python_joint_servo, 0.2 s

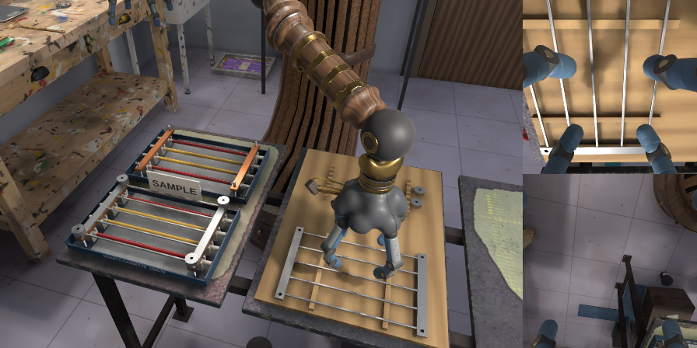R joints 84 65 -101 133 64 -100 -41, 462 -352 237, 0 0 -100, 0 100 0, 195, tips 0 -110 179, 109 0 179, 0 109 179, -109 0 179. L joints 11 67 98 67 -72 -74 -4, 567 747 80, -1 0 -100, -20 -98 0, 96, tips 0 57 179, 57 0 179, 0 -58 179, -58 0 179. Torso joints 490. Camera 1049 1027 730, -48 -59 -65, -77 63 -1
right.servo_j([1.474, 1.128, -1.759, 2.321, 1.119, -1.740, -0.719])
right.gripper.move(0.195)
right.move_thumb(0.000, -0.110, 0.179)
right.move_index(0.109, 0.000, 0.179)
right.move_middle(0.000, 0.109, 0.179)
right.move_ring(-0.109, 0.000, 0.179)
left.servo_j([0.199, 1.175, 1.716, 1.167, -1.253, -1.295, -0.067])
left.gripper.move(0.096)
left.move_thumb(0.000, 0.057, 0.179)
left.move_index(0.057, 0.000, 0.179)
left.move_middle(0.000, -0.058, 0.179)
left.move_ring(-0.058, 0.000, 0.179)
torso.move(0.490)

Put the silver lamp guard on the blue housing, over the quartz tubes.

left.servo_j([0.207, 1.171, 1.733, 1.149, -1.257, -1.270, -0.058])
left.gripper.move(0.087)
left.move_thumb(0.000, 0.053, 0.179)
left.move_index(0.053, 0.000, 0.179)
left.move_middle(0.000, -0.053, 0.179)
left.move_ring(-0.053, 0.000, 0.179)
